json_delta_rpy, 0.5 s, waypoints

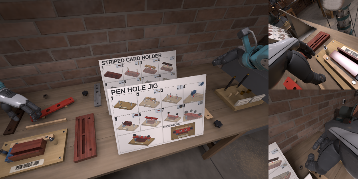R 561 -331 1174, 54 45 -71, 64 -77 0, 7, tips 17 31 107, 18 63 108, 6 43 74. L 399 456 999, -23 -1 -97, -4 100 0, 63, tips 15 -8 124, 21 -86 125, 4 -86 125. Base. Head 0 45. Camera 126 0 1441, 71 0 -70, 0 -100 0

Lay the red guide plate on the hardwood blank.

{"right": {"position": {"x": -0.1, "y": 0.0, "z": 0.0}, "thumb": {"thumb_x": 0.0, "thumb_y": -0.3, "thumb_z": -0.1}, "index": {"index_x": 0.4, "index_y": -0.2, "index_z": 0.5}, "middle": {"middle_x": 0.0, "middle_y": 0.1, "middle_z": 0.2}}, "left": {"position": {"x": 38.2, "y": 2.2, "z": -8.8}, "rotation": {"roll": 0.2, "pitch": -3.7, "yaw": 34.6}, "thumb": {"thumb_x": 0.1, "thumb_y": 0.5, "thumb_z": 0.0}, "index": {"index_x": 0.0, "index_y": -0.2, "index_z": 0.0}, "middle": {"middle_x": 0.0, "middle_y": 0.4, "middle_z": 0.0}}, "base": {"forward": 0.0, "left": -0.1, "turn_left": 0.0}}
